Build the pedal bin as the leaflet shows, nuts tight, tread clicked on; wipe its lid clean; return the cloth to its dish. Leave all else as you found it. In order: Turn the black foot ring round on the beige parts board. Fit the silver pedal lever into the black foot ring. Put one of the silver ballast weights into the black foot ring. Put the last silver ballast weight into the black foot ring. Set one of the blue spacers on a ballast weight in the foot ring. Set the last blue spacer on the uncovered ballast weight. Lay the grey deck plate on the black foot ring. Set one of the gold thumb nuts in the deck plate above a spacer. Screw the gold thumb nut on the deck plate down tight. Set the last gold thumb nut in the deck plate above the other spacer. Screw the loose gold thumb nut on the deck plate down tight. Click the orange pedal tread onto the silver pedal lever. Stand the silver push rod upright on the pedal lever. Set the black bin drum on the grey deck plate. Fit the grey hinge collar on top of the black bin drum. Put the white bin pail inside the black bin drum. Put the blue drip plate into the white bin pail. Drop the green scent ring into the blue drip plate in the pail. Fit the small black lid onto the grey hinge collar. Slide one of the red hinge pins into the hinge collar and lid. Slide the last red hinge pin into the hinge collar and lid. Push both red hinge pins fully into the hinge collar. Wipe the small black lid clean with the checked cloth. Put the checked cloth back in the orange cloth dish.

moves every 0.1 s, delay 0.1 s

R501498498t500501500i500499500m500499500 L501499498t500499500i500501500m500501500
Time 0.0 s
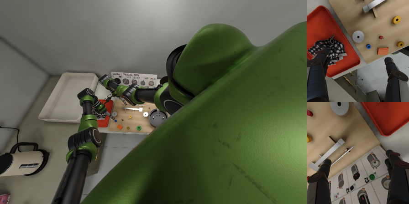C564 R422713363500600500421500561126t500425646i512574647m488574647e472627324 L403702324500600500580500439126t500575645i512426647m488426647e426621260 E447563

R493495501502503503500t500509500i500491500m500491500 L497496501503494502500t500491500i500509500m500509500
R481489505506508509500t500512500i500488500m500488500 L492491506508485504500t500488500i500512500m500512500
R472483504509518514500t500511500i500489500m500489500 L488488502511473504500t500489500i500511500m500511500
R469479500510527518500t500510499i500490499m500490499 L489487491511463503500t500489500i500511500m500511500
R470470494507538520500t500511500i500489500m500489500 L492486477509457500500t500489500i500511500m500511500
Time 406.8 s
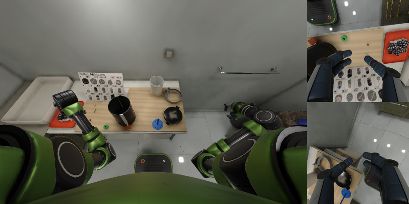C558 R625653325515594531545522413024t500479645i512520646m488520646e567655252 L375656324495600505402494520030t500524645i512477646m488477647e434654260 E500558

R500527499e500528500 L500527499e500528501
R500525499e502528501 L500525499e499528502
R500519499e504526503 L500519499e497525504
L500511499
hold
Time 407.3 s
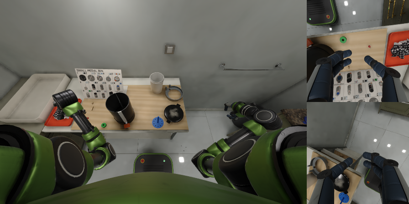C558 R625652325515594531545522413024t500479645i512520646m488520646e568655252 L375655324495600505402494520030t500524645i512477646m488477647e434654260 E500558

hold
hold
R499501499
R494503502499497500500t500501500
R488505507498493499500t500505498i500497499m500497499
R479509514496487498500t500501500i500500501m500500501
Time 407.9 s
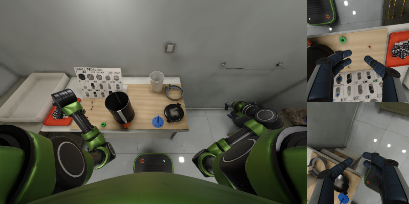C558 R624651325515594531545522414024t500479645i512520646m488520646e568655253 L375654324494600506402493520030t500524645i512477646m488477647e433653261 E500558

R471512522495482497500t500504499i500496499m500497499
R460516530493476496500t500500502i500498501m500498501
R451520537491470495500t500502500i500498500m500498500
R443523543489465494500t500506498i500495499m500494499
R437525547489462494500t500502500i500498500m500499500
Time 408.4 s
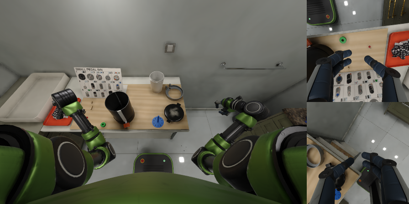C558 R612656334511596527566513426018t500482645i512517647m488518646e568654256 L375654324494600505402493520030t500524645i512477646m488477647e433653261 E500558

R434527549491462493500t500499501i500500501
R432527549494463492500i500502501
R431528549496464491500
R431528549497464489500
R431528549498463487500
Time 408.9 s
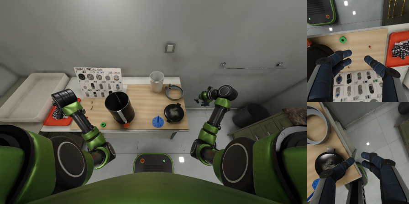C558 R587667353510597520594497467016t500483645i512516647m488516646e566652266 L375654323494600505402493520030t500524645i512477646m488477647e433653261 E500558

R431528549499462486500
R431527549500461485500
R431527549499460484500
R434526546498461484500
R439524543497463485500
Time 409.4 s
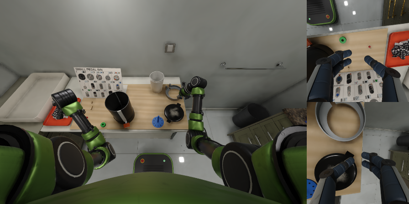C558 R561678373518595525596478517016t500483646i512517647m488516646e560648280 L375655323494600505402493520030t500524645i512477646m488477647e433653261 E500558

R447520536496467487500
R456516530495471489500
R467512522495478492500
R477508516496484495500
R487505509497491497500
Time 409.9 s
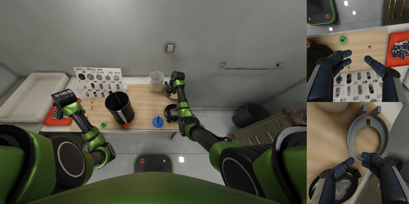C558 R541686387523593528574465557016t500483646i512517647m488516646e550639296 L375655323495600505402494520030t500524645i512477646m488477647e434653260 E500558

hold
hold
R500499500500499500500
hold
hold
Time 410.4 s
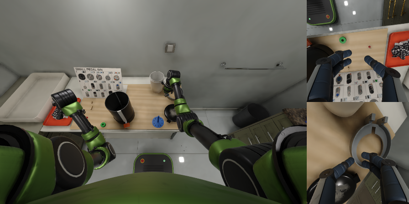C558 R537688390523593527568464564016t500483646i512517647m488516646e548636300 L375655323495600505402494520030t500524645i512477646m488477647e434653260 E500558

hold
hold
hold
R502499498
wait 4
R501505499
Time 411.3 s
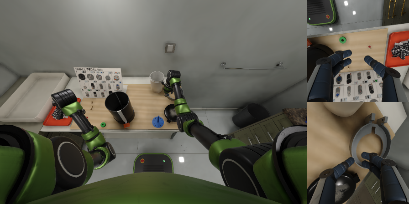C558 R538688390523593527568464564016t500483646i512517647m488516646e548636300 L375655323495600505402494520030t500524645i512477646m488477647e434653260 E500558

R502511500499500500500
R503520500497499500500
R503525500497499499500
R502528499497499499500
R501527499
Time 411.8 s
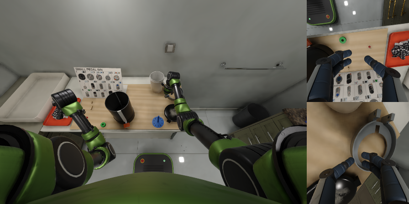C558 R538694390524594525567466565016t500483646i512517647m488516646e548635302 L375655323495600505402494520030t500524645i512477646m488477647e434653260 E500558

R501523499
R501518499
R501512499
hold
hold
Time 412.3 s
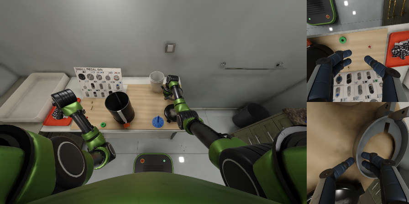C558 R538702390524594524567466566016t500483646i512517647m488516646e548634303 L375655323495600505402494520030t500524645i512477646m488477647e434653260 E500558

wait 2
Rt500504500i500495500m500496500
Rt500505500i500494500
Rt500505500m500495500
Rt500505500i500494500m500495500
Rt500500499i500494500m500495500
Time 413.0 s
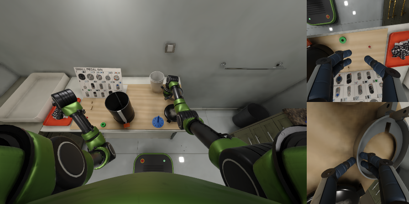C558 R538703390524594524567466566009t500487646i512512647m488513646e548634303 L375655323495600505402494520030t500524645i512477646m488477647e434653260 E500558

Rt500499499i500494499m500495500
Ri500495499m500495500
Ri500499499m500498500
Rt500511496i500491496m500493497
Rt500522489i500483491m500485492
Rt500529483i500477487m500479487
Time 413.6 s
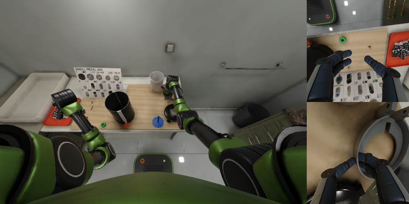C558 R538703390524594524567466566000t500488644i512505646m488506646e548634303 L375655323495600505402494520030t500524645i512477646m488477647e434653260 E500558

hold
Rt500526485i500477487
hold
hold
Rt500525485
R500497499
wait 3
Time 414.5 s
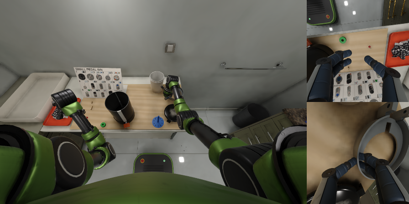C558 R538702390524594524567466566000t500490643i512505646m488505645e548634303 L375655323495600505402494520030t500524645i512477646m488477647e434653260 E500558

R501491499
R501483499
R501471499
R500461499501501501500
R500447498508504502500 L500499498
R500436497516508503500t500524487i500475486m500478488
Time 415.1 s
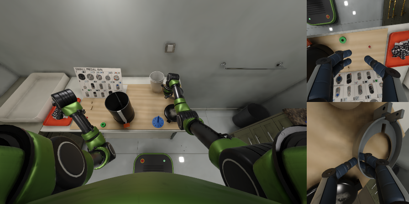C558 R538696390524594524567466566000t500491643i512506646m488506646e548634302 L375655323495600505402494520030t500524645i512477646m488477647e434653260 E500558

R501423496523511505500
R501414495527513507500t500523488i500472482m500474485
R502406495527513509500
R500406495526513510500
R498411495522511511500
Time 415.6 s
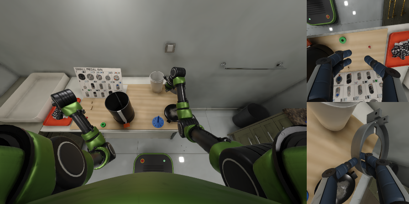C558 R538667390521587544578458546000t500491643i512508648m488508647e550641293 L375655323495600505402494520030t500524645i512477646m488477647e433653260 E500558

R492421493519510511500
R483435489513508511500t500522488i500471481m500476486
R471449484509506511500
R457464479504504511500i500470480m500478487
R444476473499502510500
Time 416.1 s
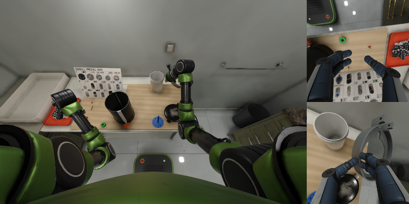C558 R534638388515578560589463526000t500491643i512508648m488506646e550642292 L375655323495600505402494520030t500524645i512477646m488477647e433653260 E500558

R432486469495501509500
R423492465492499508500
R418495462491498506500
R416497461490498505500
R415497460489498503500t500522489i500469479m500479488
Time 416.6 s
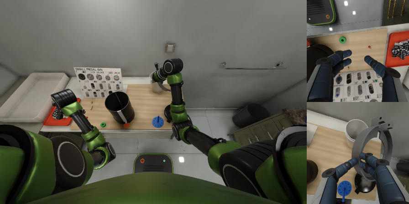C558 R507633376505584554594477527000t500491643i512508648m488506646e540641291 L375655323495600505402494520030t500524645i512477646m488477647e434653260 E500558

R414497460488498501500
R414497460488497498500
R414497460488497496500
R414497460488497494500
R414496460488497491500
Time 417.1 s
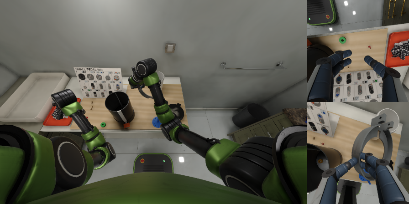C558 R474633361502592539593484533000t500491643i512508648m488506646e524636291 L375655323495600505402494520030t500524645i512477646m488477647e434653260 E500558

R413496460488497488500
R413496461488496484500i500468478
R417497463487495481500
R423496465488495480500
R435496469492497484500
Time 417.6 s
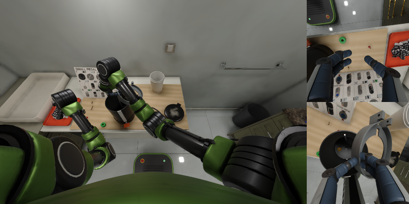C558 R440633347516596522588476540000t500491643i512507648m488507646e501620292 L375655323495600505402494520030t500524645i512477646m488477647e434653260 E500558

R447496473t500521490i500470479m500476486
R462497479499500496500
R475497485
hold
R494497495
